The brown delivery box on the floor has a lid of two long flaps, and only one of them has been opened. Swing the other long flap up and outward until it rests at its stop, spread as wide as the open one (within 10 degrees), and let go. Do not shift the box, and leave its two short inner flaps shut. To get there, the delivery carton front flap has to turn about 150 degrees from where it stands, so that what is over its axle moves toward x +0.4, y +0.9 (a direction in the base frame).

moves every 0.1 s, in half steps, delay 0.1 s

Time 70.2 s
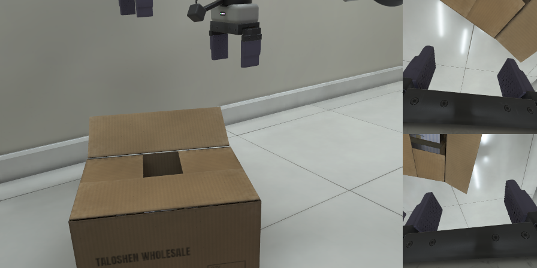C521 R461517499500600500448500586094e421477569 L517538450500600500448500586094e598497456

hold
B503500494
B509500479
B516500461
B521501449
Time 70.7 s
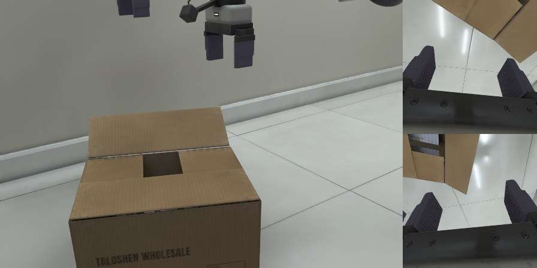C521 R458517501500600500452500588094e420477571 L512538450500600500452500588094e594497453

B523502447
B520502454
B513502468
hold
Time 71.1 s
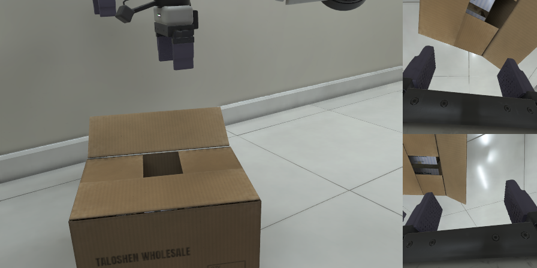C521 R439516507500600500465500594094e415477583 L485537449500600500465500594094e569497440

hold
hold
hold
hold
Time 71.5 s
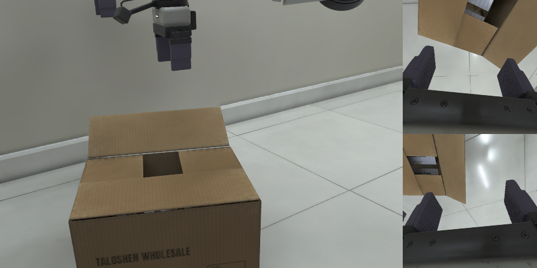C521 R441517508500600500466500594094e414477585 L486538449500600500466500594094e566497438

hold
hold
hold
hold
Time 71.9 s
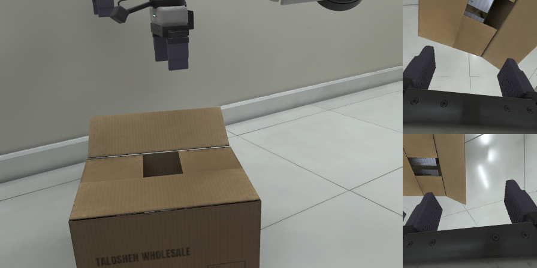C521 R440517508500600500466500594094e414477585 L485538449500600500466500594094e566497438

hold
L492514503493502498500
L487528504484504497500
L484542508477506495500
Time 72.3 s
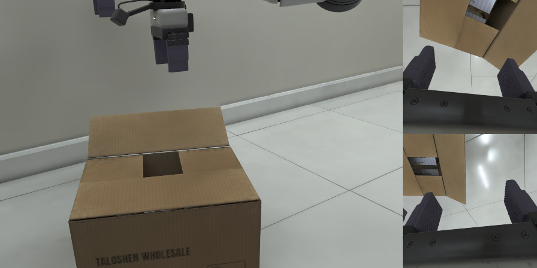C521 R440517508500600500466500594094e414477585 L484540449501600496467504594094e565497439

L482550510472506492500
L482554508470506493500
L481554506468508494500
L484554503468508494500
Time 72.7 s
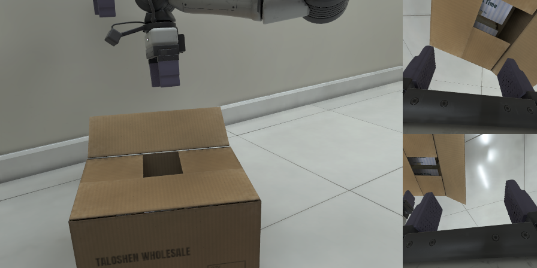C521 R440517508500600500466500594094e414477585 L480551451506597475473525593094e558503442

L487554500471506495500
L489556497471506495500
L490556495470508493500
L492556494470508493500
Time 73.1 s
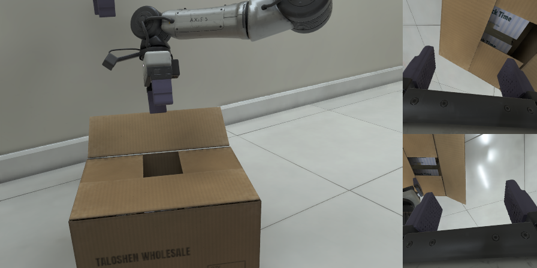C521 R440517508500600500466500594094e414477585 L477563451509588453479548585094e551509447

L491556492470508493500
L494554489470506493500
L498552488473506494500
L501542489477506495500
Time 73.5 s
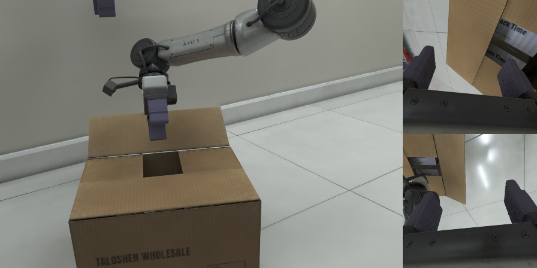C521 R440517508500600500466500594094e414477585 L476576448510574434487567573094e544513452

L501530491484504497500
L501516496493502498500
hold
hold
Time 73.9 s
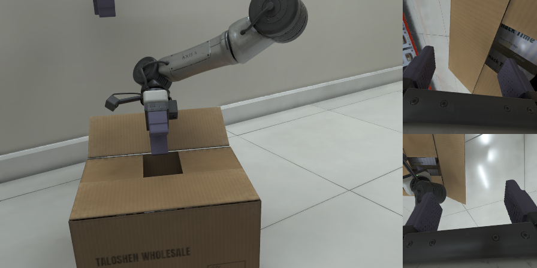C521 R440517508500600500466500594094e414477585 L476581447510567426491574566094e540515456

L502520487500500500500
L506542473
L505550465
L504548463
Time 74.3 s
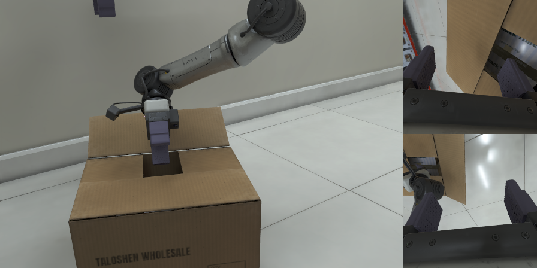C521 R440517508500600500466500594094e414477585 L477587443511567426491574566094e539515456

L504538463
L503526465
L504514467
L505502471
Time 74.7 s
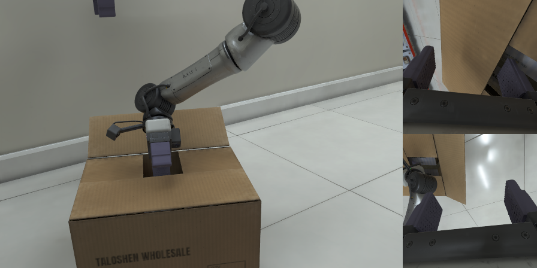C521 R440517508500600500466500594094e414477585 L477595436511567426491574566094e537515456

L504486480
L501472489e511486475
L501456491
L502442487
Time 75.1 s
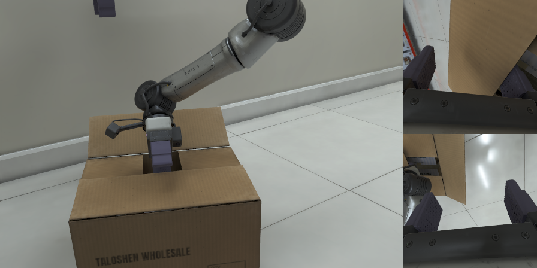C521 R440517508500600500466500594094e414477585 L478591431510567427491574566094e538513452

L504428473
L504420463
L506420448
L508426436
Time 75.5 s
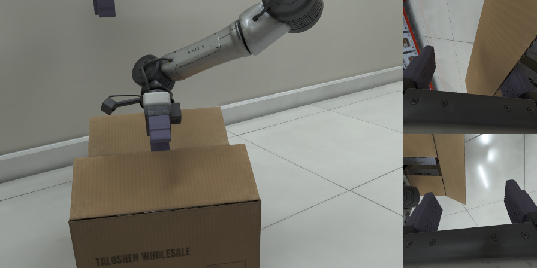C521 R440517508500600500466500594094e414477585 L479577427510567427491574567094e544508444

L509438425
L510452417
L510470410e510454454
L511486408
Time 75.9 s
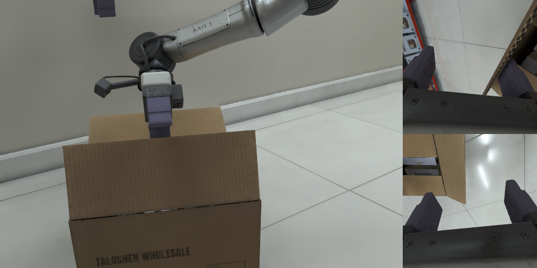C521 R440517508500600500466500594094e414477585 L481563411510567427491574567094e550498433

L509502408
L508516417
L508526430
L508532442
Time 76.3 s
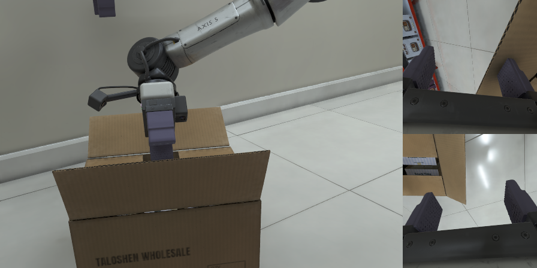C521 R440517508500600500466500594094e414477585 L484564389511567427491574566094e550492427

L506532454
L505532465
L504528475
L501522485500502500500
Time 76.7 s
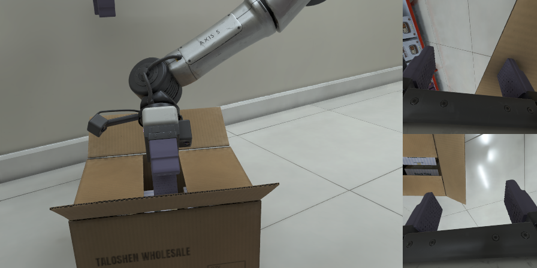C521 R440517508500600500466500594094e414477585 L485570380511567426491574566094e546493428

L501514489
L502510493
L501506496
hold
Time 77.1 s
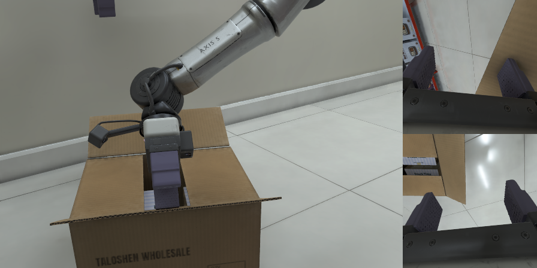C521 R440517508500600500466500594094e414477585 L486574377510567426491574566094e545495429

hold
L499490509
L499474517501498502500
L499454528
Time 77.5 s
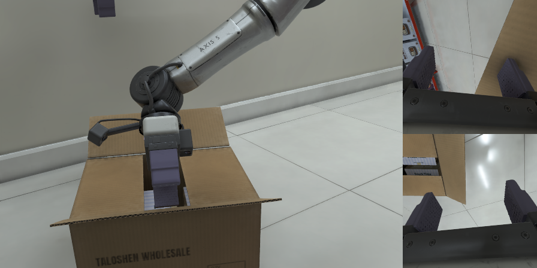C521 R440517508500600500466500594094e414477585 L485573378510567426491574566094e545495429

L497438537
L494432544
L494436546
L494450540e512478485
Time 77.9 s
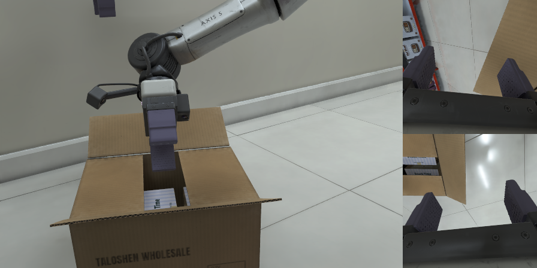C521 R440517508500600500466500594094e414477585 L484559387510567427490574567094e551490425

L495466529
L499482515
hold
L500500500
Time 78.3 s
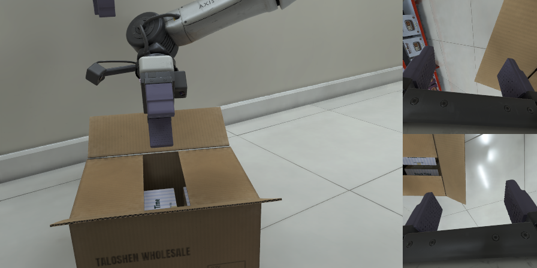C521 R440517508500600500466500594094e414477585 L484553392510567427490574567094e553486423

hold
hold
hold
hold
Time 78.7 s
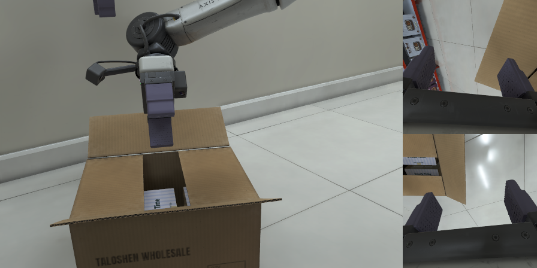C521 R440517508500600500466500594094e414477585 L483553392510567427490574567094e552486423

hold
hold
hold
hold
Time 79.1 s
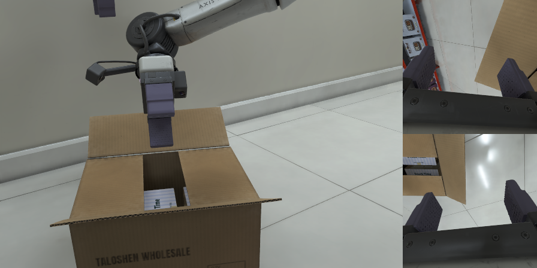C521 R440517508500600500466500594094e414477585 L484553392510567427490574567094e552486423

done
